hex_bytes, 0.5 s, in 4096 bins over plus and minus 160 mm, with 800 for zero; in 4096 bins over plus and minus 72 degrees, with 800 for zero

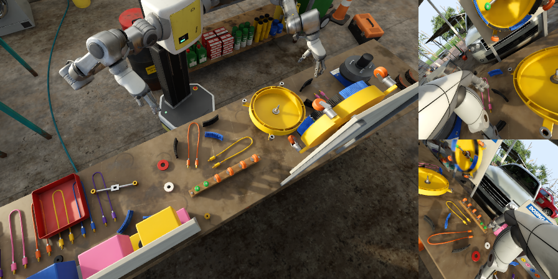R -249 664 498, 0 100 0, 73 0 -68, 104, tips 9 -10 133, 26 112 135, 7 113 135, -10 43 71. L 528 812 827, 0 100 0, -65 0 76, 104, tips 9 10 133, 26 -112 135, 6 -113 135, -10 -44 75. Base. Camera 1024, 0 90 44, 100 0 0

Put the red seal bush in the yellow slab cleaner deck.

67E9A994480480480D40C8268D180C7FE73C8027FF7417FF80080080060E7CF8B880080080040A82672F80C7FE8C48097FF8BF7FF7FC7FC7ED800800800
